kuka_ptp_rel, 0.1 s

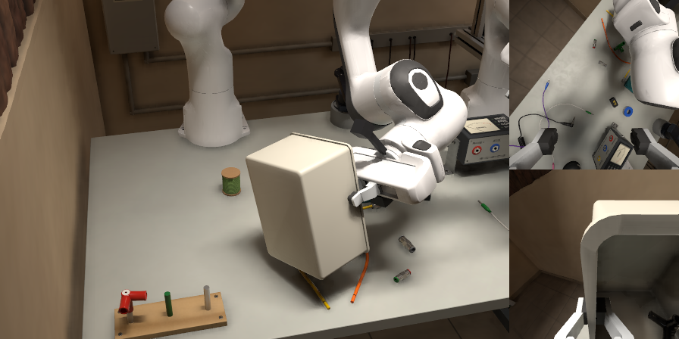R joints 64 34 -24 111 -70 71 -24, 613 -96 188, 64 -73 -24, -77 -58 -27, 3. L joints -87 59 104 139 -43 55 -176, 520 221 300, 5 -43 -90, -64 -70 30, 80. Camera 1402 -259 759, -84 0 -55, 1 100 -1

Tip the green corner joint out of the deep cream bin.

R: PTP_REL {A1 -1.06, A2 -3.00, A3 0.09, A4 1.22, A5 0.99, A6 -2.44, A7 0.07}
R: GRIP(0.1)
